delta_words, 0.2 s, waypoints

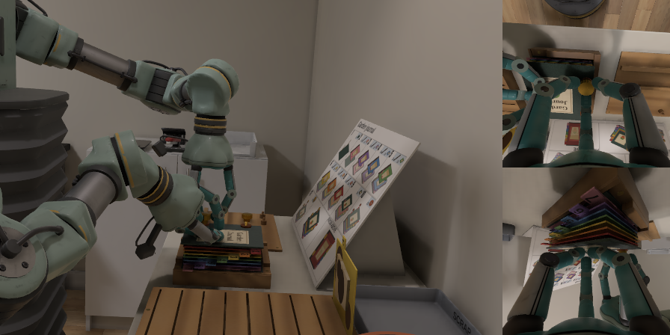R -46 279 901, 56 58 60, -44 -40 80, 6, tips 0 -11 147, 10 5 147, -9 5 146. L -71 272 986, -2 100 -2, -57 1 82, 23, tips 0 19 147, 17 -10 147, -17 -10 147. Base. Camera 1168, 1 18 98, 100 -6 0

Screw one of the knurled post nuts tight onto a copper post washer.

R down 3 tipaway 0 open 4t500497502i502500501m500500500 L down 1 near 1 ccw 5 close 18t500487493i483509490m516510490 B500500500
